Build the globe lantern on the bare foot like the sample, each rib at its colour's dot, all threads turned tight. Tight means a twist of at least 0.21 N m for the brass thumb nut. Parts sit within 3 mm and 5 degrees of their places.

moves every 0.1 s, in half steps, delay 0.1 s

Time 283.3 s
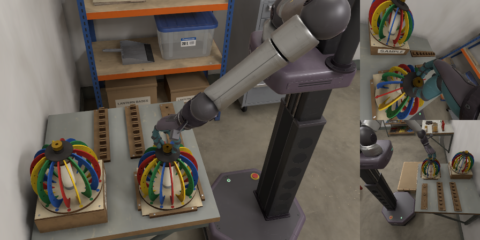C541 R495694433500600500412500547035t515522624i524572625m506572625r490540566l479539559e581578422

R502498502500378500500
R502498502500374500500
R502498502498374500500e384466557
R502498502498374500500
R504498503498378500500e395496553
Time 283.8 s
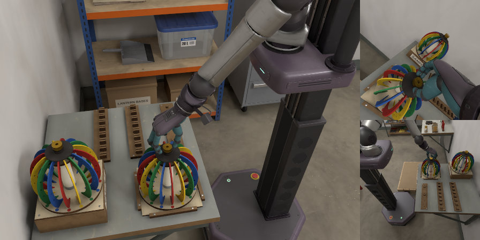C541 R495694433499600501410500457035t515522624i524572625m506572625r490540566l479539559e564567431

R504498503498378500500
R503498505498376498500e415520540
R501498506498374498500
R501498506500374498500
R499498506500372498500e446550506
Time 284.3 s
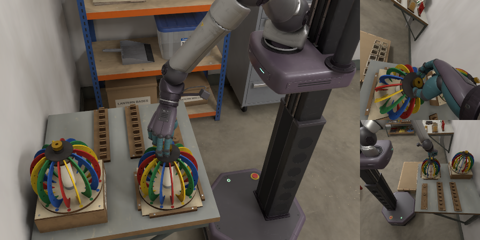C541 R496694432499600500480500402035t515522624i524572625m506572625r490540566l479539559e545569441

R499500506500372498500
R499500506500372498500
R499500506500376498500
R499498504500398498500
R501498504500424500500
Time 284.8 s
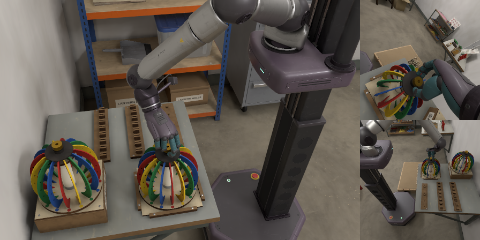C541 R495694432499600500568500427035t515522624i524572625m506572625r490540566l479539559e536579441

R501498504500458500500
hold
hold
hold
R502498500500502500500t500505500i500495500m500494500
R502498500500504500500t500511500i500489500m500489500
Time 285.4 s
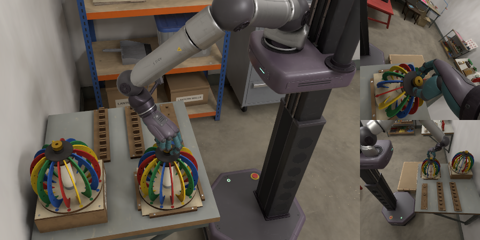C541 R495694433500600500585500447035t515522624i524572625m506572625r490540566l479539559e535583440

R502498500500508500500t500502500i500497500m500498500
R502498502500510500500t501508498i499497499m500497498r500500499l500500499
R502498502500516500500t502522493i498492497m500492496r500500497l500500498
R502498502500526500500t504533486i498485495m499485493l501500497
R502498500500542500500t503529489i498487496m499486495r500500497
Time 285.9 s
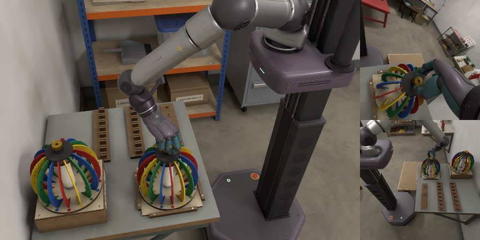C541 R495694433500600500581500442022t515529624i524566625m506566624r490541564l479539559e535583440

R502498500500560500500r500500497l501501497
R502498500500586500500t504531487i497486495m500485494
R502498500500608502500r500500497l500500498e523456506
R502498500500624502500l500500498
R502498500500630502500m499486494r500501497l500500498
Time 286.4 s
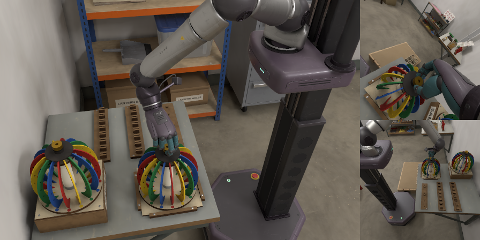C541 R495694433500600500544500410021t516529624i523565624m506565624r490540560l479540554e537577442

R502498500500632500500e549452495
R502498500500630500500t503532486l500501498
R502498500500628502500r499501498e571468474
R502498500500624502500
R502498500500622502500e594494452
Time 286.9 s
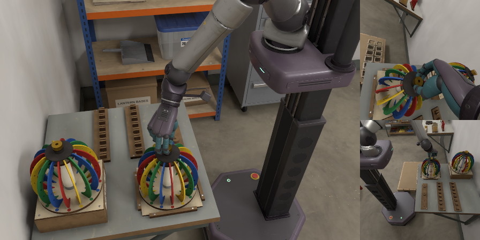C541 R495694433500600501452501412020t516529624i523565624m506564624r490542557l479540551e547567440

R502498500500622502500t502532486r500501499l500501500
R502498500500626502500
R502498500500628502500
R500498500500628502500
R502498500500624502500e599564446
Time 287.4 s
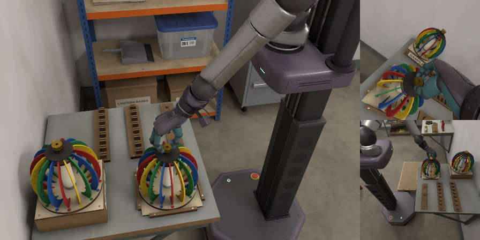C541 R496694432500600501401500485020t514529624i523565624m506565624r490543556l478541551e569568429

R502498500500604502500
R502498502500584502500t506531487i499487496
R502498502500564500500
R502498502500552500500
R502498502500546500500t509530487i497488496m500484493
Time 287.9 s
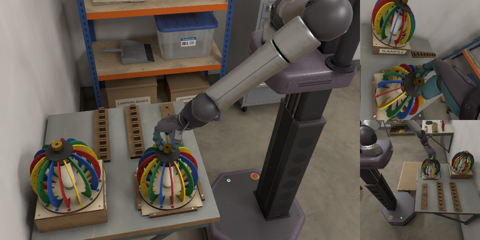C541 R496694432500600500417500556020t510530623i524564624m506566625r490543556l478541551e582579421

R502496502500544500500t510529488
R502496502500546500500
R502496502500546500500t511528488
R502496502500546500500
R502496502500542500500t512527489i497488496m499485493
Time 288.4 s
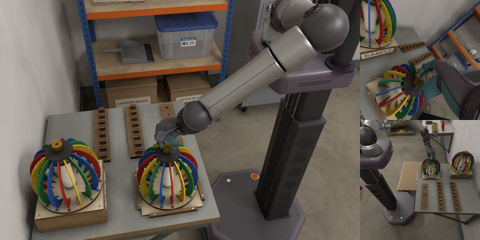C541 R496694432500600500441500581019t510531623i525564624m506566625r490543556l478541551e581584419

R502498502500534500500
R502496502500526498500
R502496502500520500500
R502498502500516500500t512528489i497487496
R502498502500516500500
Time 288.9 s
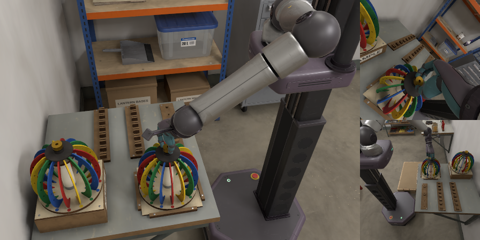C541 R495694432500600501462499592019t511531623i525564624m505566624r490543556l478541551e578588418

R503496505500516500500
R501498504500516500500t513527488m501484493
R502498502500496500500
hold
hold
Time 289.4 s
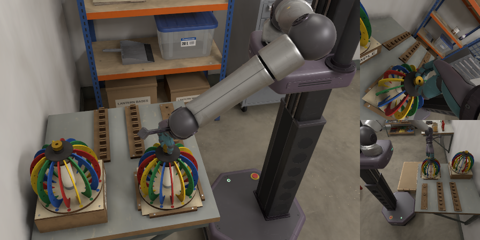C541 R495694432500600501470499595019t512531623i525564625m506566624r490543556l478541551e576589418

hold
hold
R500498502500508500500t512527489i496486495
R500498502500514500500
R500498502500518500500
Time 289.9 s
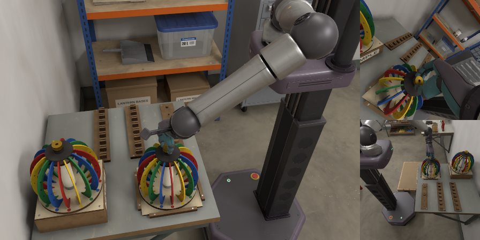C541 R496694432500600501467499594019t514531623i525565625m506566624r490543556l478541551e577588418

R502498502500518500500
R502498502498518500500
R502498502498518502500
R502498502500516500500
R502498502500512500500
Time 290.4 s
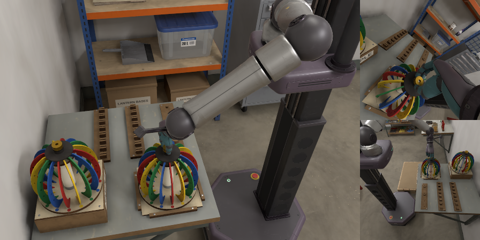C541 R495694432500600500479499598019t514531623i525564625m506567624r490543556l478541551e574590418

R502498502500510500500
hold
R502498502500498500500t513527489
hold
hold
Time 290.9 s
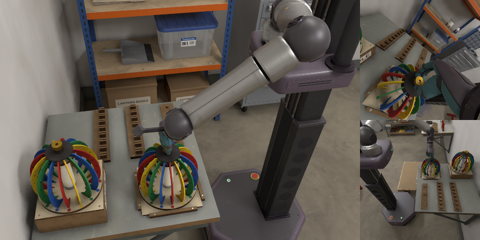C541 R495694432500600501482499598020t514531623i525564625m506567625r490543556l478541551e573590418

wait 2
Rt506514496i498493498m500492497
R502496502t499500500i500499500m500499500
Rt500498500i500502500m500502500
R502496502t501496500i500504500m500504500
R502496502t501488500i500511500m500510500r500499502l500499501
